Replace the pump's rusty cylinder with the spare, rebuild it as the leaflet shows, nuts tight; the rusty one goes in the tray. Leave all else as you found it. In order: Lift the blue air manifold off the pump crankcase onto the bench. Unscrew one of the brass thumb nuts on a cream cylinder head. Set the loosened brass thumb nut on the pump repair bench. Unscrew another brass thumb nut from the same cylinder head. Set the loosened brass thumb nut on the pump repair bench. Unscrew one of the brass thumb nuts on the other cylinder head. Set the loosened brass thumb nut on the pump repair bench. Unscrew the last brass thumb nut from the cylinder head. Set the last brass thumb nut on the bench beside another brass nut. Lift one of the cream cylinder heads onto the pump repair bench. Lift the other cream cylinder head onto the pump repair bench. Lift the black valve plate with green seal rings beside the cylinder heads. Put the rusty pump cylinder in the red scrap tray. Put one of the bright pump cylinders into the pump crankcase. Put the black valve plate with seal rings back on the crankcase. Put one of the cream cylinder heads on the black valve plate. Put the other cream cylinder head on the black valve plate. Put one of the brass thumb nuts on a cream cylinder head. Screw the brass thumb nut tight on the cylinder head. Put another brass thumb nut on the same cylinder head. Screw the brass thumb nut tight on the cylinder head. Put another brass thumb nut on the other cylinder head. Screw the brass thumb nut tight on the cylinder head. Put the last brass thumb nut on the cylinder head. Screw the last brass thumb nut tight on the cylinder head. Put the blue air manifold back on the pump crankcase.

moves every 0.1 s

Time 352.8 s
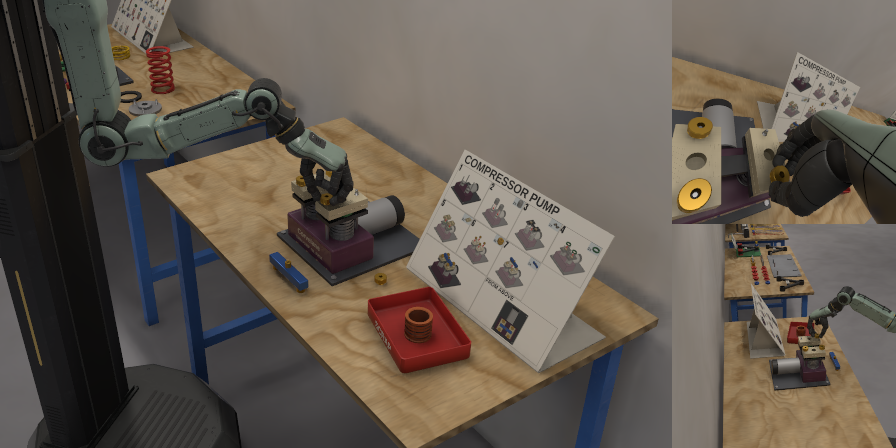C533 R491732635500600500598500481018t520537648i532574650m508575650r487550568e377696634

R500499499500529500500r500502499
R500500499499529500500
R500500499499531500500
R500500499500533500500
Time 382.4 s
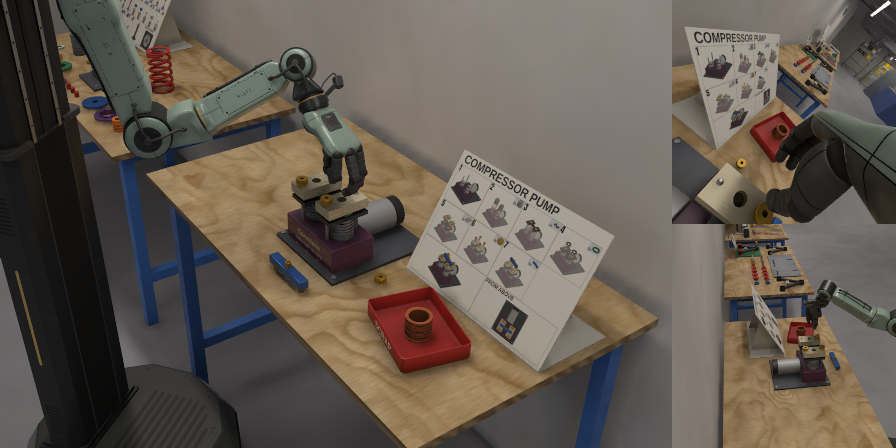C533 R501721630499600500564501423038t519527648i531584649m508585649r487548580e398693638

R519504489500482499500
R519506490500482499500
R519507490500482499500
R519509490500482499500
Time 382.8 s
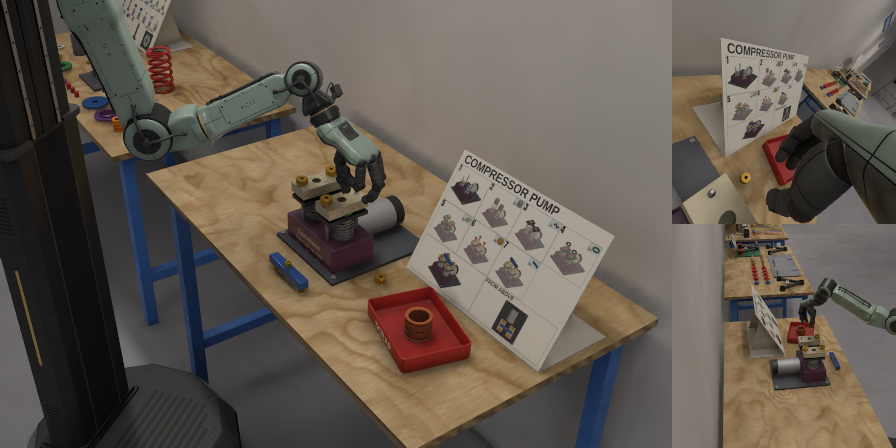C533 R509724625499600500583500444038t519527648i531584649m508585649r487549580e400693636

R518511490500482499500
R516513491500482499500
R514516492501482499500
R513518493501482499500
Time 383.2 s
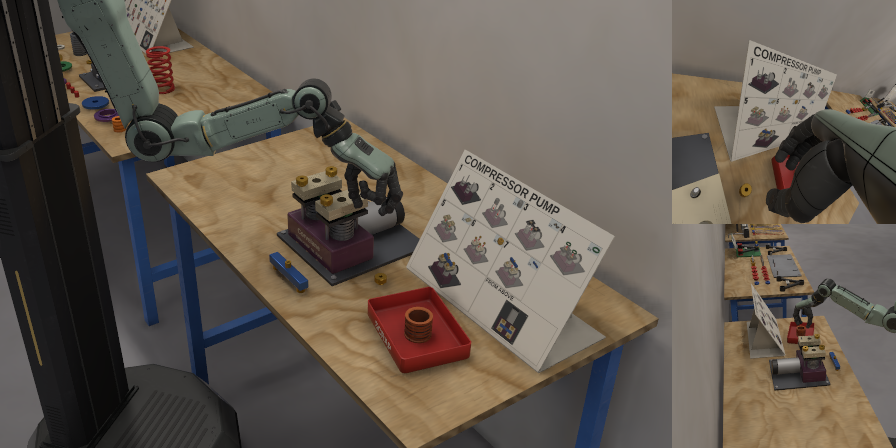C533 R516730621500600500595500469038t519527648i531584649m508585649r487549580e402693633

R511519494500482499500
R509521496500482500500
R507522497501482500500
R505522497501482499500
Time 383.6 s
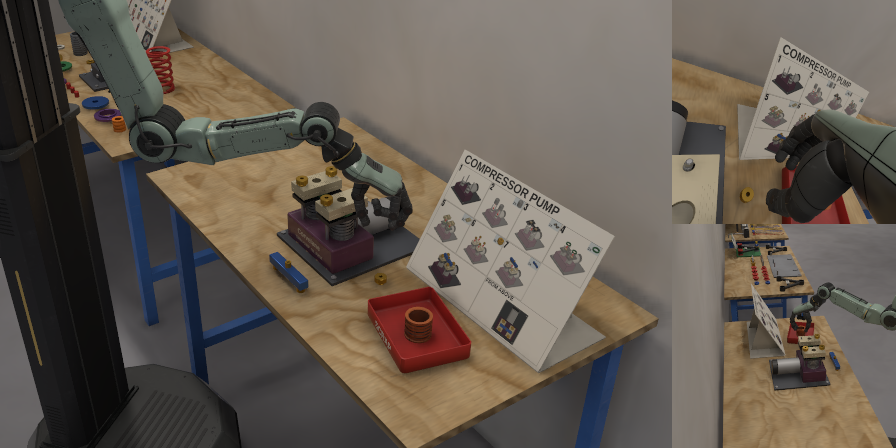C533 R520740619499600500600501497038t519527648i531584649m508585649r487549580e405692630

R504523497500482499500
R502523498500482500500
R501523499501482500500
R501523500501482500500
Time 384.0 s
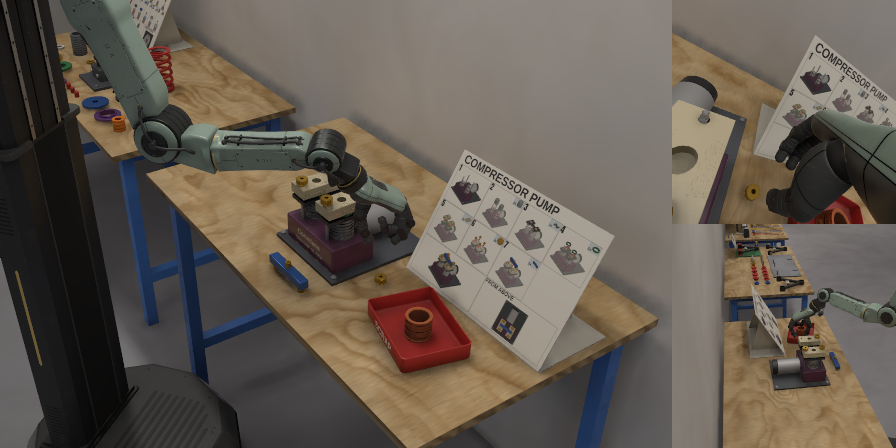C533 R521750618500600500597500525038t519527648i531584649m508585649r487549580e409690627

R501523500500482499500
R499523500500482499500
R499523500500482500500
R500521500500483500500
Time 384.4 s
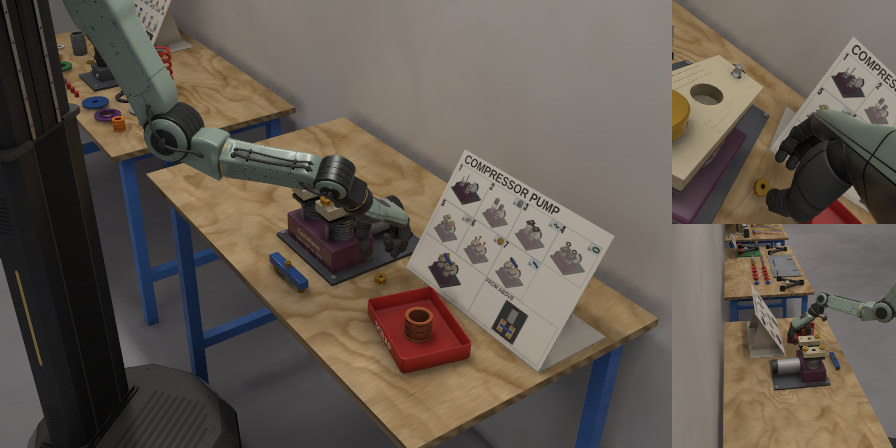C533 R521760619500600499586500551038t519527648i531584649m508585649r487549580e415688623

R500519500500485500500
R500516500501489500500
R500513500501494500500
R500508500500498500500
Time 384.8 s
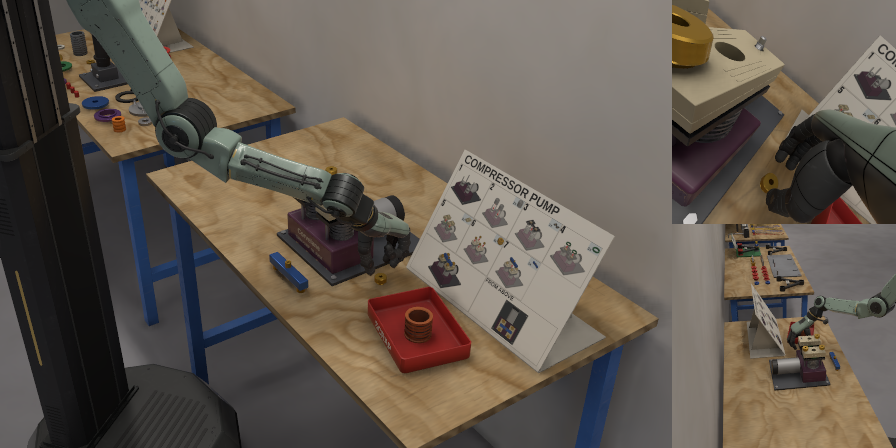C533 R521767619500600500578500562038t519527648i531584649m508585649r487549580e422684620

R500503500
hold
hold
R500504499
R500507499
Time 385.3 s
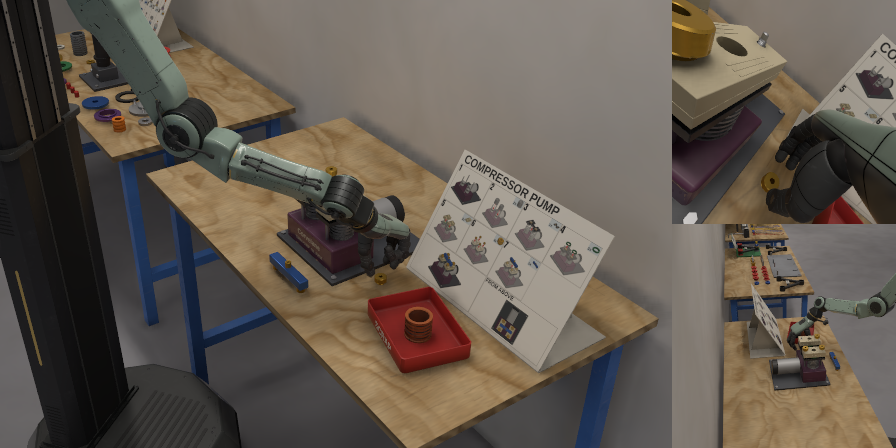C533 R521768618500600500578500562038t519527648i531584649m508585649r487549580e423684620

R500509499
R500511500t500501500m500499500
R500512500t500504500i500497500m500496500
R500512500t500508500i500493500m500492500
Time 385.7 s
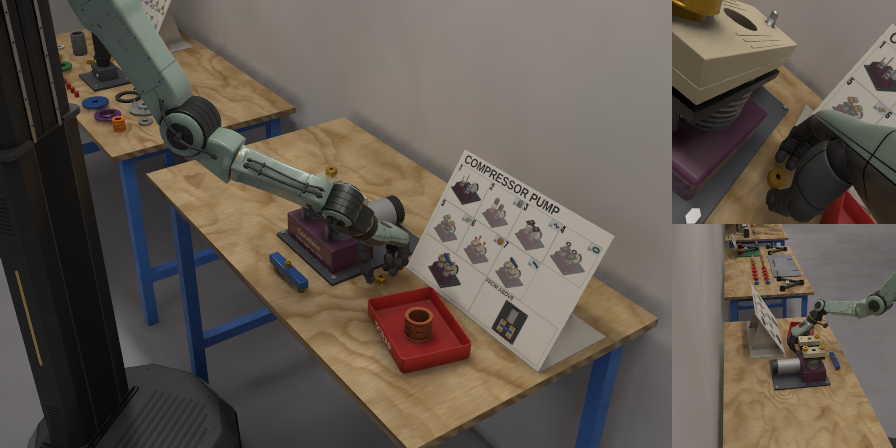C533 R521773618500600500578500562036t519528648i531584649m508583649r487549580e425682619

R500508500t500510500i500490500m500490500
Rt500507501i500493501m500494501
Rt500504499i499500500m500499500r500500499
Rt501508497i499498499m500498498r500500496
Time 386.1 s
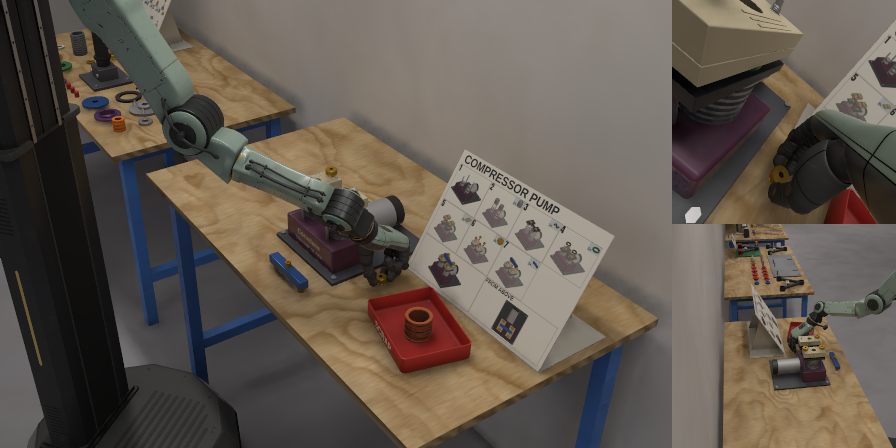C533 R521774618500600500578500562021t519536649i531577650m508576650r487549580e426682619

R500499500500499500500t501514495i499495498m499495497
R500493500500497500500i499493498r500500496
R500486500500494500500t501510498m500494498r500500497
R500476500500490500500t500508498r500500497
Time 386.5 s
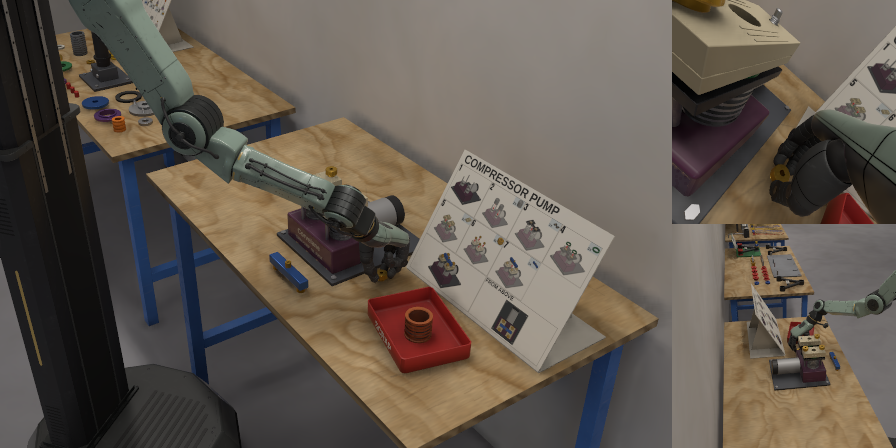C533 R521772618500600500575500566019t520538647i531577650m508575649r487549575e426682619

R500468499500486500500t501510498i499493498r500500497
R500462499500483500500t501513496i499493498m500494498r500501497
R500458500500482501500t501515496i499492498m499493498r500501497
R501457500500481501500t501516495r500501497
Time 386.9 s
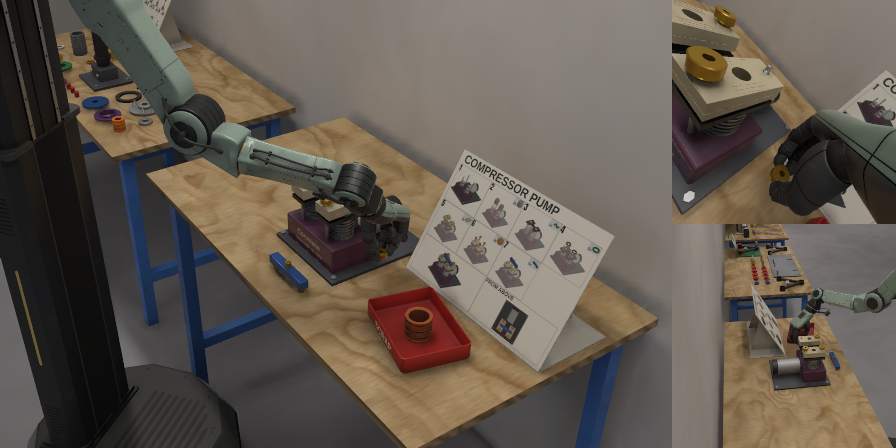C533 R521756618501600500557500582019t520538648i531576649m508575649r487549571e427680617

R500457501500481501500i499491497m500492497r500501497
R498457504501481501500i499490497
R497457508501481501500
R495460513500481501500r499502499
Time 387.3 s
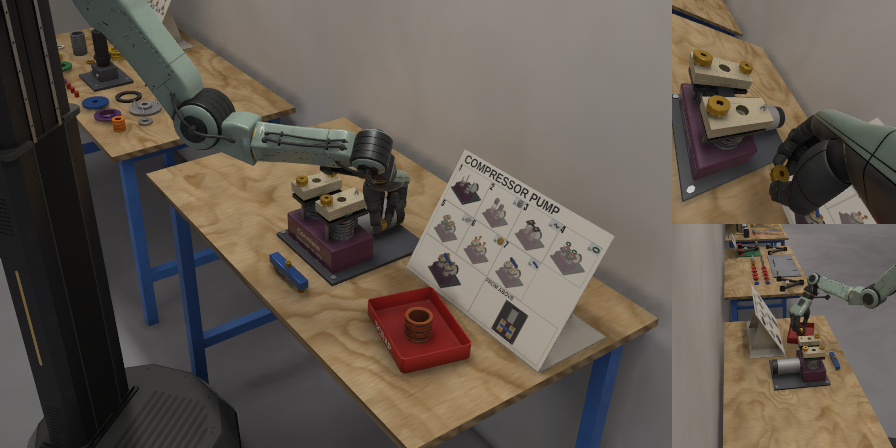C533 R520737620501600500532500595018t520538648i531576649m508575649r487550568e433677616

R492463518500481501500
R488469525500481501500
R486475531500481501500
R484483534500482502500
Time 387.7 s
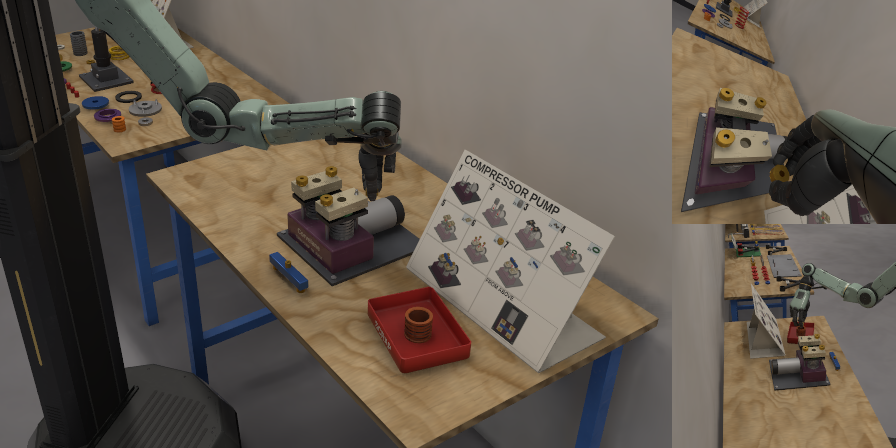C533 R515723630501600499503501600018t520538648i531576649m509575649r486552567e436675620

R484490534501484502500
R486497530501487501500
R489503524500490501500
R492509516500491501500
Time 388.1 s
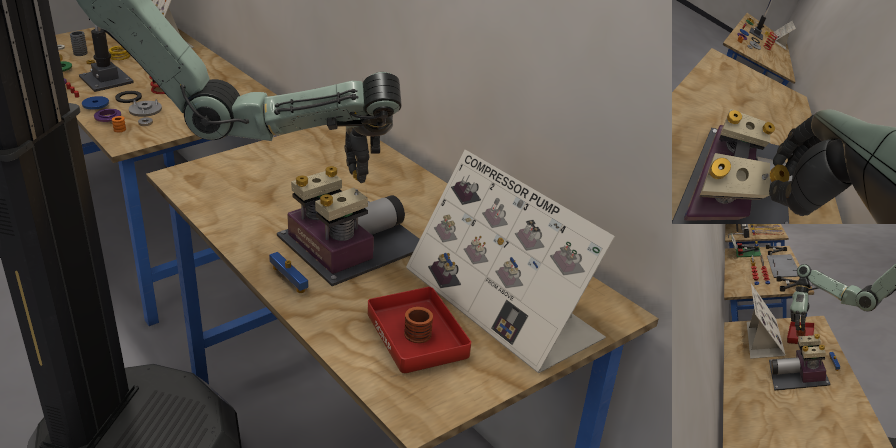C533 R509722643500600499483501599018t520538648i531576649m509575649r486552567e435677626

R495514509501490500500
R498514504501492500500
R500512501500495500500
R500507500
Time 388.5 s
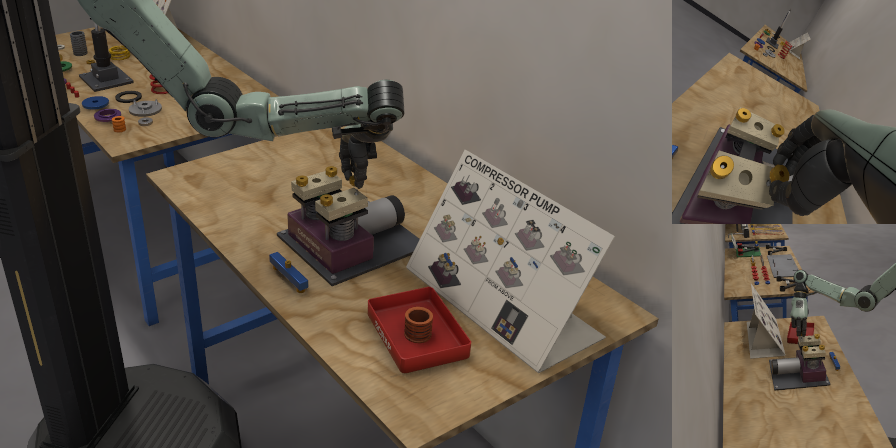C533 R508728646500600500472500596018t520538648i531576649m509575649r486552567e436676627

R500502500500499500500
hold
hold
hold
R501501500
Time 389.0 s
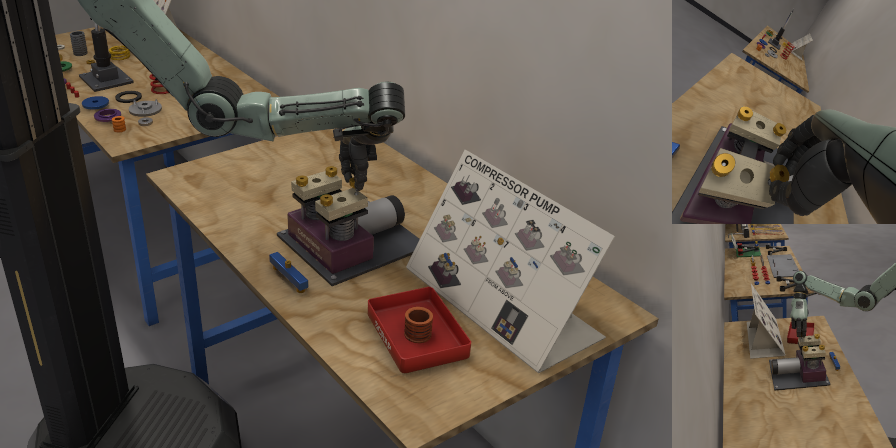C533 R508728646500600500471500596018t520538648i531576649m509575649r486552567e437676627

R502503500
R502505500
R500507500
R500507500
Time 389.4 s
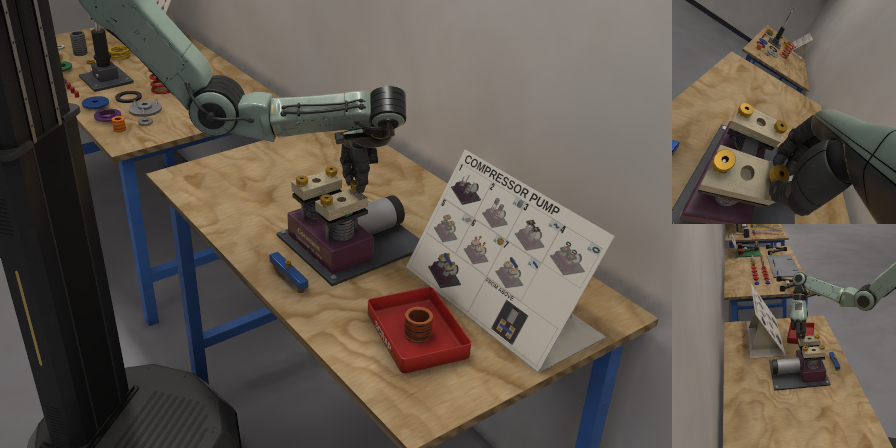C533 R509730646500600500471500596018t520538648i531576649m509575649r486552567e437675627

R500506500500502500500
R500504499500514500500
R499501499500527500500
R500501499500536499500
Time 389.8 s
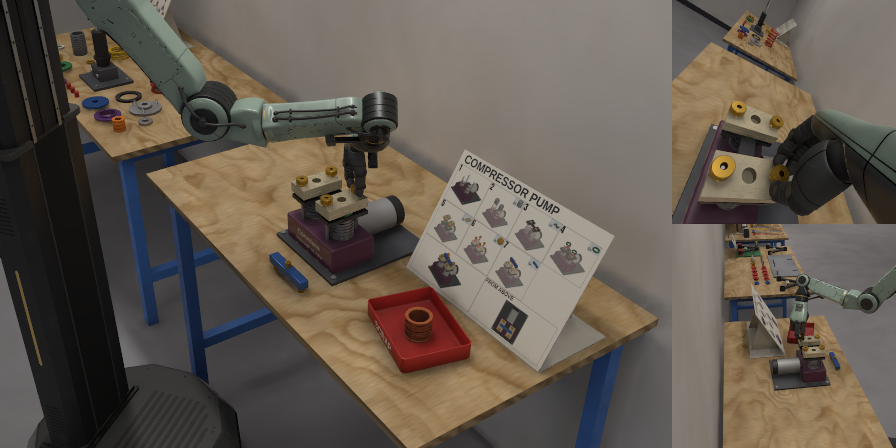C533 R509732645500600500491500600018t520538648i531576649m509575649r486552567e432679627

R500501499500541499500
R500500499500543499500
R500501499500542500500
R500501499500540499500
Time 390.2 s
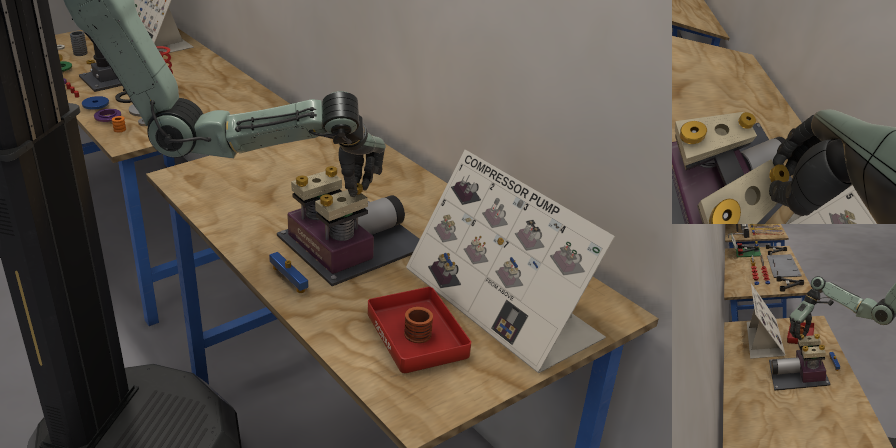C533 R508732645499600500552500585018t520538648i532576649m509574649r486552567e414689629

R500501499500537499500
R500501499500536499500
R500501499499535500500
R500500499499533500500
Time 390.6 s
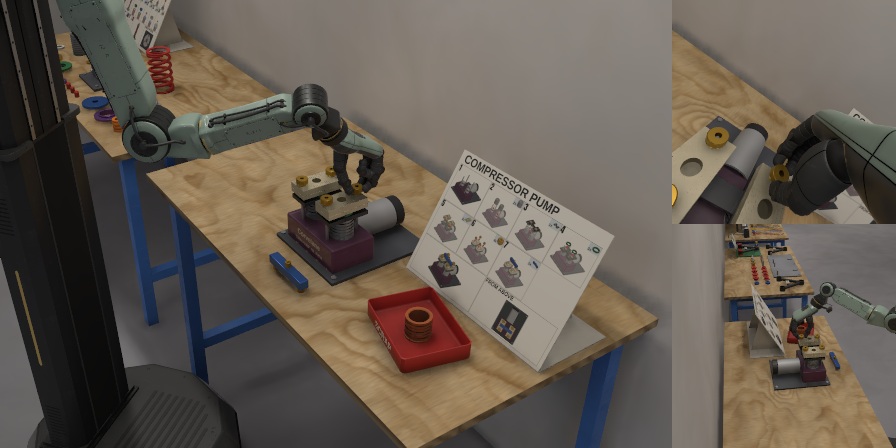C533 R508732645500600500589500545018t520538648i532576649m509574649r486552567e400693633

R500501499500531499500
R500501499500530499500
R500500499499530500500
R500501499499530500500
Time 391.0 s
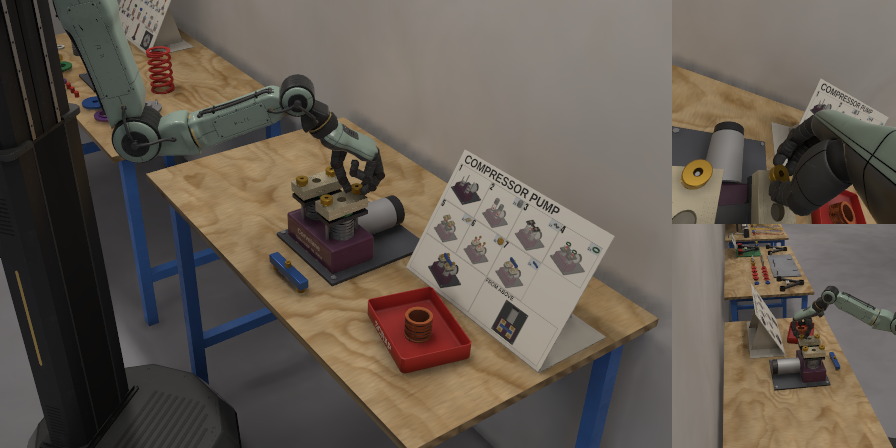C533 R508732645500600500600500499018t520538648i532576649m509574649r486552567e394694636

R500501499500530500500
R500500499500531501500
R500501499499532501500
R500501499499532501500
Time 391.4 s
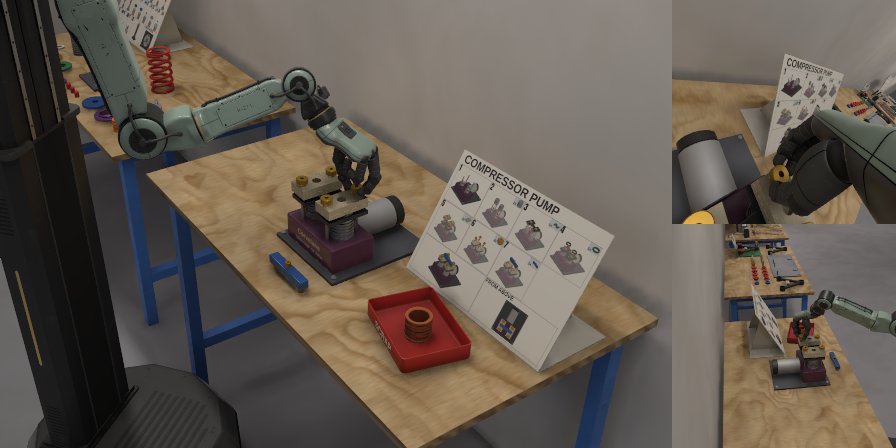C533 R508732646501600500589500454018t520537648i531575649m509574649r486552567e396694639

R499501499500534501500
R499501499500537501500
R500501499500539501500
R500501499500541501500
